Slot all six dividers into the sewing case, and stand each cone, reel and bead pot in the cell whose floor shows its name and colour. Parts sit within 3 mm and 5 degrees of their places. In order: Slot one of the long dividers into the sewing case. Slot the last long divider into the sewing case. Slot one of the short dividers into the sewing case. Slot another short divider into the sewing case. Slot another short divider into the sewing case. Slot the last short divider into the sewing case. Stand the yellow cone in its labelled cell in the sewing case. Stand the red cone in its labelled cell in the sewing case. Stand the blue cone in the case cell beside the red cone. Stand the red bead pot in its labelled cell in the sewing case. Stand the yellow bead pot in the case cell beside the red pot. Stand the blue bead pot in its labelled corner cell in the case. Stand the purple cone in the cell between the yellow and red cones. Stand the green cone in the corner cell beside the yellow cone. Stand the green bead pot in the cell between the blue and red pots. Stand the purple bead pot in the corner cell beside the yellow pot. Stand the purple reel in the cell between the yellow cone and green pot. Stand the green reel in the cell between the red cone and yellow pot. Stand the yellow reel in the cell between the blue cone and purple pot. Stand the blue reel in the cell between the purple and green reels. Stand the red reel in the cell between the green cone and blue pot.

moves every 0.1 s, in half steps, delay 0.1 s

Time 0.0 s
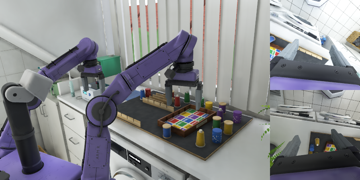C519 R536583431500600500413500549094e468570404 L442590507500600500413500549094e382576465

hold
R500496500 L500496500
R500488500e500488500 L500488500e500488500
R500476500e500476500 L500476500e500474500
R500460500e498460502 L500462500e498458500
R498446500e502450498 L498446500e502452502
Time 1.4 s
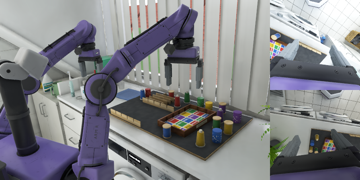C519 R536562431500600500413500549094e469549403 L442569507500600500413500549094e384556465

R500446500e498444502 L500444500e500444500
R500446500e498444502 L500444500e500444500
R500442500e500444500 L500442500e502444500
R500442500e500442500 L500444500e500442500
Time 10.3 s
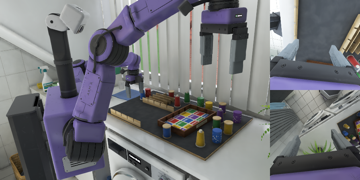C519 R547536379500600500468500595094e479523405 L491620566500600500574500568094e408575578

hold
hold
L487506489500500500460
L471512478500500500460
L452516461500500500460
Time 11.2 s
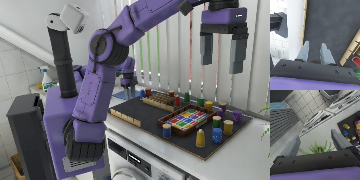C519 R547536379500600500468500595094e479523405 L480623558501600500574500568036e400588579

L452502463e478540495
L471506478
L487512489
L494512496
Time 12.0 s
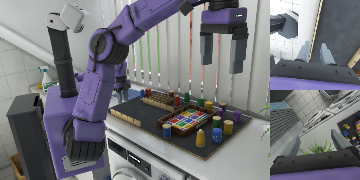C519 R547536379500600500468500595094e479523405 L473625552500600500574500568036e396594578

hold
L500534498500502500484
L498568498
L498596496
L498602498500502500500
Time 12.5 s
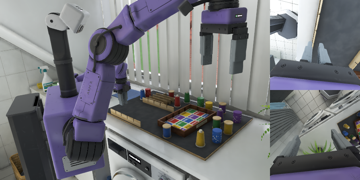C519 R547536379500600500468500595094e479523405 L473631552500600500574500567020e395597577

L498592498
L498576498
L498552498
L500534498
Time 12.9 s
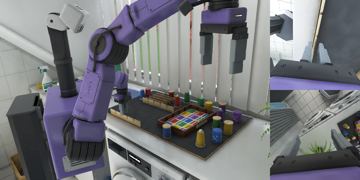C519 R547536379500600500468500595094e479523405 L472646551499600500575501567020e393602576

hold
L500508500
hold
hold
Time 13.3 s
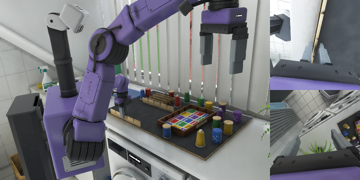C519 R547536379500600500468500595094e479523405 L472649551500600500575500566020e392602576

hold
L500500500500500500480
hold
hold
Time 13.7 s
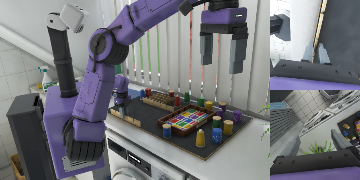C519 R547536379500600500468500595094e479523405 L472649551500600500575500566003e392602576

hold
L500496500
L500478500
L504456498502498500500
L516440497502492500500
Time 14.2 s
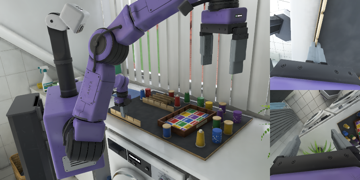C519 R547536379500600500468500595094e479523405 L472646552500600500574500567003e393601576

L534436494500484500500
L559440492500470500500
L579448489500460500500
L593458486500452500500e594368504
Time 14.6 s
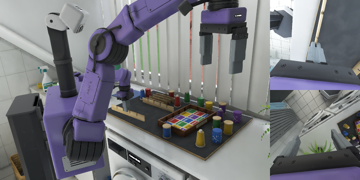C519 R547536379500600500468500595094e479523405 L480637550499600501565500576003e401586579

L599468484500450498500e601380490
L601478482498450498500
L603484482498448496500
L603490484500448496500
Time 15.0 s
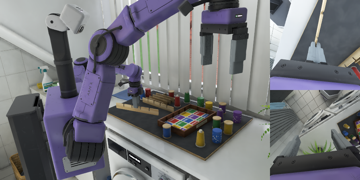C519 R547536379500600500468500595094e479523405 L495633548499600500542500591003e418568577

L603492484500448498500
L603494484500448498500e598454462
L601498484500448498500
L601500484500448498500
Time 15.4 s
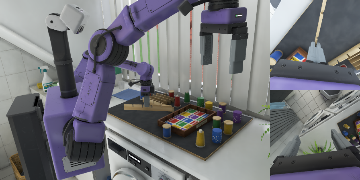C519 R547536379500600500468500595094e479523405 L511631546499600500514500599003e434559571

L601500484500448498500
L601502484500448498500
L601502486500448498500
L601502486500448498500e587504445
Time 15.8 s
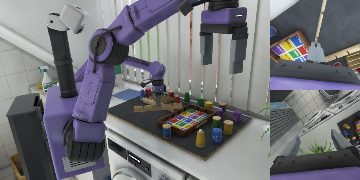C519 R547536379500600500468500595094e479523405 L527631543499600500486500599003e449555562

L601504486500448498500e586512443
L601506486500448498500e584520439
L601506486500448498500e584528435
L601510486500448498500
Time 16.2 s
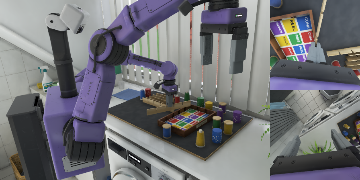C519 R547536379500600500468500595094e479523405 L543632541499600500459500591003e463558552

L599512486500450498500
L581516489502458498500
L559518492502470498500
L532518496500482498500
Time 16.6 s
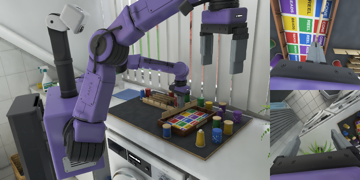C519 R547537379500600500468500595094e479523405 L557634538499600500438499579003e475565542

L514518501
L504514504500496498500
L502512502
hold
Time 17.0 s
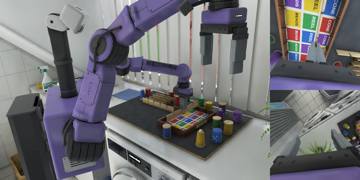C519 R547536379500600500468500595094e479523405 L559637538500600500435500576003e476567540

L500504500
hold
hold
hold
L500508502
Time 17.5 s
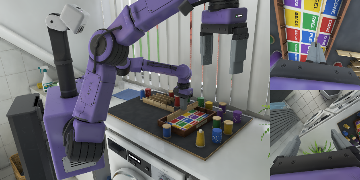C519 R547536379500600500468500595094e479523405 L559637538500600500435500576003e476567540

L500516504
L500526504
L500532502
L500534500500500498500
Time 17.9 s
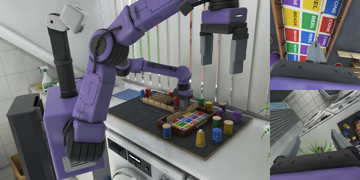C519 R547536379500600500468500595094e479523405 L559640539500600500435500576003e477568540

L498534500
L498526500
L500518500
hold
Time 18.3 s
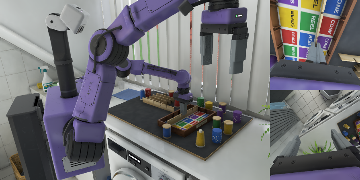C519 R547536379500600500468500595094e479523405 L559645539501600500435500576003e477570541

hold
hold
L500502500500500500533
hold
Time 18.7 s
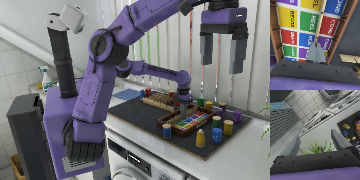C519 R547536379500600500468500595094e479523405 L559645539501600500435500576021e477570541

hold
hold
L498486500
L498460500
L498438504500504500500
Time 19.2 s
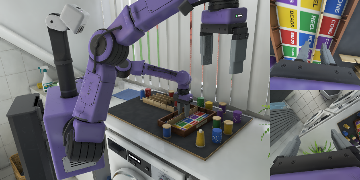C519 R547536379500600500468500595094e479523405 L559645539501600500435500576036e477569541

L495426512500512500500e485476509
L489432521500524500500
L482448531500536500500
L478466539500544502500
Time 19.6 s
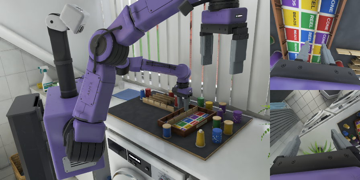C519 R547537379500600500468500595094e479523405 L558634541501600500441500581036e474565543

L477478543500548502500
L477486545502550502500
L477490545500552500500
L475492545500552500500
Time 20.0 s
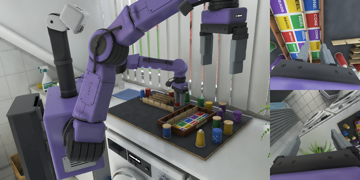C519 R547536379500600500468500595094e479523405 L554630547500600500464500593036e471564548

L475494545500552500500
L475496547500552500500e476508535
L475498547500550500500e476510535
L475498545500550500500e476512535
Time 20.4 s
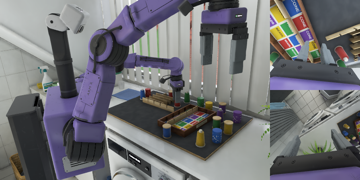C519 R547536379500600500468500595094e479523405 L551629555501600500493500600036e466565553

L475496545502550500500
L475496545502552500500
L475494545500552500500
L477490545500552500500
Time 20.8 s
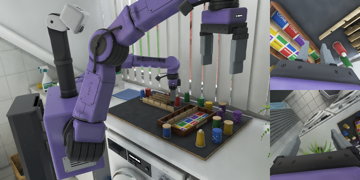C519 R547536379500600500468500595094e479523405 L547629562501600500521499598036e462566558

L477486545500550502500
L477482545500550500500
L475480545500550500500
L475476545500552500500
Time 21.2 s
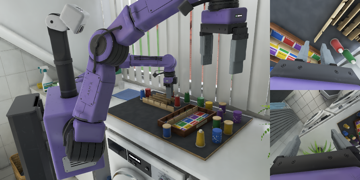C519 R547536379500600500468500595094e479523405 L543627569500600500547500588036e459567561

L475472545502552500500e479508521
L480474541502546500500
L482478533502536500500
L489490521500522502500
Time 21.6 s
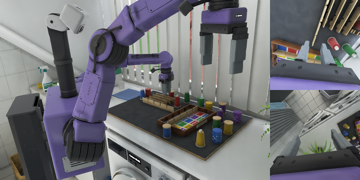C519 R547536379500600500468500595094e479523405 L539623576501600500569499572036e456568564

L493500510500512502500
L498508504
L500510500500502500500
L500508500
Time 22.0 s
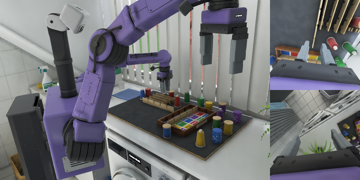C519 R547536379500600500468500595094e479523405 L538622578500600500575500567036e455568565

hold
hold
hold
hold
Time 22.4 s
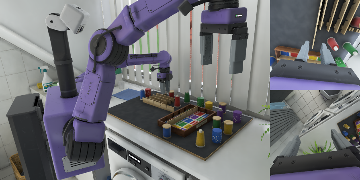C519 R547536379500600500468500595094e479523405 L538623578500600500575500567036e455568565

L498500502 B500500499
R498500498 B500500498
R498500496 L496500504 B500500496
R496500494500502500500 L496500504500498500500 B500500494
R496500492 L494500506 B500500493
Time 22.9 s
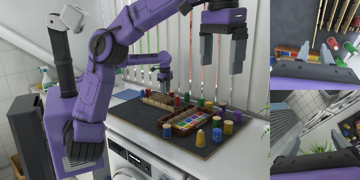C519 R546536377500600500469500595094e478523404 L539623577500600500575500566036e456568565

R494500492 L490500507 B500500492
R496500492500502500500 L485500513500496500500 B500500491
R494500492 L481500517 B500500489
R494500494500502500500 L479498519500496500500 B500500488
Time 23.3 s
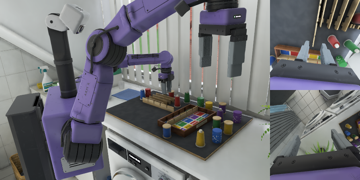C519 R543536373500600500473500596094e477523402 L541623575500600500576500565036e457568565

R494500492 L477498521500496500500 B500500487
R496500492500502500500 L472498524500494500500 B500500486
R496500492 L470500526500494500500 B500500484
R496500494500502500500 L466500530500492500500 B500500483
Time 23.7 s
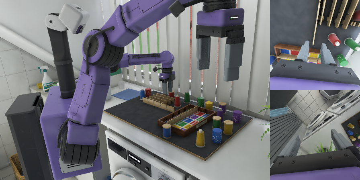C519 R540537366500600500478500598094e475523400 L542623574500600500577500564036e458568566

R494500494 L464500532500492500500 B500500482
L462500536500492500500 B500500481
R496498494500502500500 L458500538500490500500 B500500480
R496498494 L455500541500490502500 B500500480
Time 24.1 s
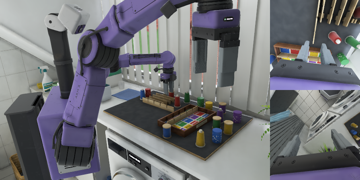C519 R534537359500600500484500599094e472523397 L544623572501600500577499563036e460568567

R496500494 L453500543500490502500e458510526 B500500479
R496500496 L451500545500490500500e454516529 B500500478
R496500496 L449498547500490500500 B500500477
R496500496 L447498549500488500500 B500500476
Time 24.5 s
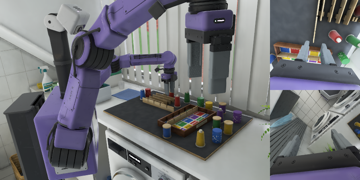C519 R528537351500600500491500600094e468522393 L545623572501600500578499563036e460570569

R496500496500502500500 L445500551500488500500 B500500476
R496500496 L445500553500488500500 B500500476
L443500555500488502500 B500500475
L443500555500486502500 B500500475
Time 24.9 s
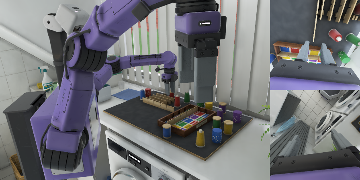C519 R520536342500600500499500600094e464522389 L546623571501600500578499562036e461572571

R498500498 L441500555500486502500 B500500475
L440500557500486500500 B500500475
L438500556500488500500 B500500474
L438500556500488500500 B500500475
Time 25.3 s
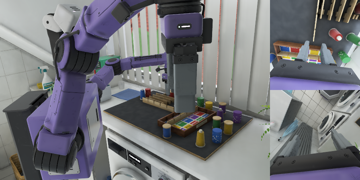C519 R512537335500600500507500600094e460522386 L546623571501600500578499562036e462576572

L438500556500486502500 B500500475
L438502558500486502500 B500500475
L440502557500486502500 B500500475
R502500502 L440502557500486502500 B500500476
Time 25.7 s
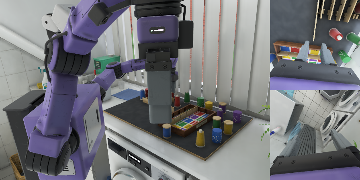C519 R504537328500600500514500599094e456522383 L546623571501600500578500562036e463582573

L440500557500488500500 B500500477
L440500557500488500500 B500500477
R502500502 L443500555502488500500 B500500478
R502500502 L445500553502488502500 B500500479
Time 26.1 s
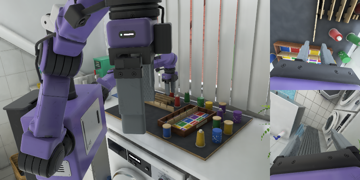C519 R496537323500600500521500598094e451522381 L545623571501600500578499562036e464591572

R504500502500498500500 L445500551502488502500 B500500480
R504500502 L447500551500488502500 B500500480
R504500502 L449500549500488502500 B500500481
R504500502 L451500547500488500500 B500500482
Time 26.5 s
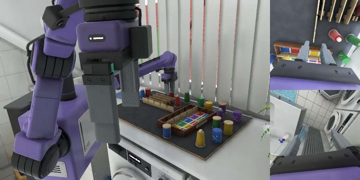C519 R489537319500600500526500597094e448522379 L545623572501600500578500563036e466598571

R504500502 L453500545500490500500 B500500483
R506500502 L455500543500490500500 B500500484
R506500502500498500500 L457500542500490502500 B500500486
R506500502 L460500538502490502500 B500500487
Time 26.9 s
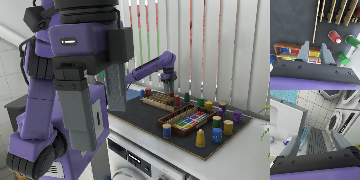C519 R484537316500600500530500595094e445523378 L544623573501600500577500564036e467603569

R506498502 L462500536502492502500 B500500488
R506498502 L466500532502492500500 B500500489
R508500502500498500500 L468498528500494500500 B500500491
R508500504 L470500526500494500500 B500500492
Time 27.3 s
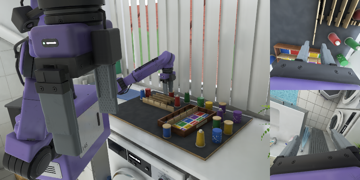C519 R481536314500600500533500595094e443523377 L542623574501600500576499565036e466605568

R508500504 L475500523 B500500493
R508500504500498500500 L479500521500496500500 B500500495
R508500504 L483498517500496500500 B500500497
R508500504500498500500 L483500515
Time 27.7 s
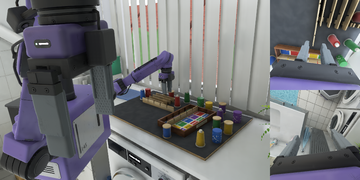C519 R480536314500600500533500594094e442523376 L541623576501600500576499565036e465606567

R508500504 L487500511500496502500
R508500502500498500500 L490500507
R506500502 L494500506
L496500504
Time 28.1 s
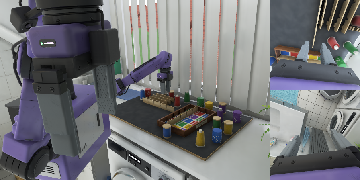C519 R481536315500600500532500595094e442523376 L539623577500600500575500566036e464605567

R502500500
hold
hold
hold
L500538500500500500484e492522496
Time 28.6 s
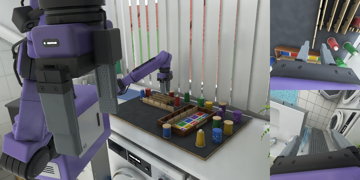C519 R482536315500600500532500595094e442523376 L538623578500600500575500566036e464605567

L500576498e482536493
L500608500e470542492
L500616500
L500602500
